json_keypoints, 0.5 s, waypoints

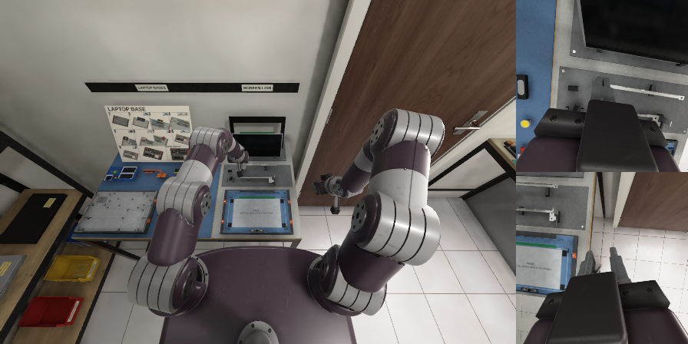R 435 -258 146, 51 12 -85, 25 -97 1, 30. L 634 91 62, 44 -2 -90, -3 -100 0, 1. Base. Head 0 55. Camera 16 -1 851, 57 0 -82, 0 -100 0
{"right": {"points": [373.9, -272.4, 248.3, 428.9, -234.1, 145.7, 441.4, -282.2, 146.4]}, "left": {"points": [581.5, 93.1, 169.2, 634.1, 80.6, 61.6, 634.7, 101.7, 61.5]}, "base": [0.0, 0.0, 0.000], "head": [-0.001, 0.959]}

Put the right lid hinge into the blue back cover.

{"right": {"points": [373.3, -273.5, 248.0, 428.4, -235.1, 145.5, 440.8, -283.3, 146.2]}, "left": {"points": [561.6, 71.8, 193.8, 610.5, 49.0, 86.2, 615.4, 68.4, 86.2]}, "base": [-0.2, 0.0, 0.000]}
